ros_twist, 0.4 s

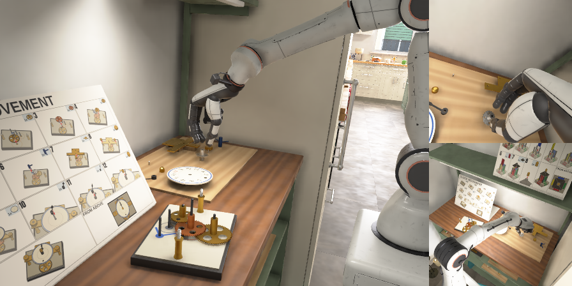R 666 -26 81, 1 0 -100, 94 -34 1, 21, tips 21 45 176, 33 87 178, 9 87 178, -14 57 94, -30 55 84. Camera 184 930 390, 40 -87 -29, -90 -44 7

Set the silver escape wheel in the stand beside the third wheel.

twist: {linear: {x: 0.004, y: 0.002, z: -0.074}, angular: {x: 0.00, y: 0.00, z: 0.00}}
gripper: {position: 0.021}
thumb: {thumb_x: 0.000, thumb_y: 0.000, thumb_z: 0.000}
index: {index_x: 0.000, index_y: 0.000, index_z: 0.000}
middle: {middle_x: 0.000, middle_y: 0.000, middle_z: 0.000}
ring: {ring_x: 0.000, ring_y: 0.000, ring_z: 0.000}
little: {little_x: 0.000, little_y: 0.000, little_z: 0.000}
